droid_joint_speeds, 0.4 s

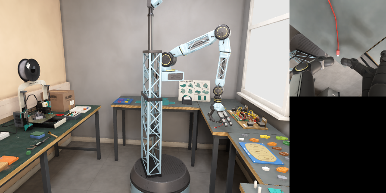R joints 36 60 -3 125 -1 -4 31, 405 -301 53, -3 -3 -100, 38 -92 2, 17, tips 0 -22 158, 30 124 157, 0 18 160, -30 124 158. Torso joints 739. Base. Camera -506 -1774 635, 19 96 -21, 98 -19 0

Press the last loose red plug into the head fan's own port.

[-0.50, 0.14, -0.30, -0.31, -0.16, 0.66, 0.43, 0.91, 0.000, 0.000, 0.000, 0.000, 0.003, -0.002, 0.000, 0.003, 0.003, 0.000, 0.001, -0.002, 0.003, 0.000, 0.000, 0.000]
